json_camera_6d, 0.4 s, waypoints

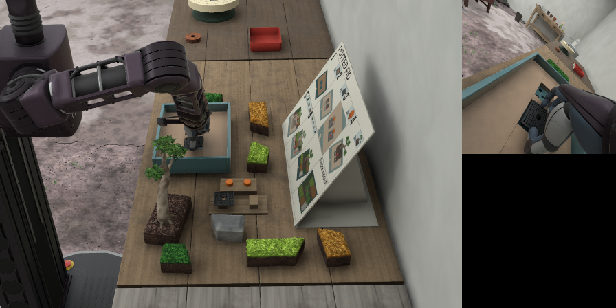R -101 -28 1600, 2 80 60, 0 -60 80, 27, tips 13 13 91, 13 67 91, 5 38 54, -8 35 48, -18 35 44. Base. Camera 957, -2 -80 -59
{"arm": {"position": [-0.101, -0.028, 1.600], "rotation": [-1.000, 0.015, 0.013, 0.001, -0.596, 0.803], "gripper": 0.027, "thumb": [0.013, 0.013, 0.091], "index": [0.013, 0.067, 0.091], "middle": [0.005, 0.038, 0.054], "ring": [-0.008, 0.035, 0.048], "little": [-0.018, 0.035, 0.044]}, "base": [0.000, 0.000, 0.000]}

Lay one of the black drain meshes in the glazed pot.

{"arm": {"position": [-0.101, -0.028, 1.600], "rotation": [-1.000, 0.015, 0.013, 0.001, -0.596, 0.803], "gripper": 0.025, "thumb": [0.014, 0.013, 0.091], "index": [0.013, 0.066, 0.091], "middle": [0.005, 0.038, 0.054], "ring": [-0.008, 0.035, 0.048], "little": [-0.018, 0.034, 0.045]}, "base": [0.000, 0.000, 0.000]}
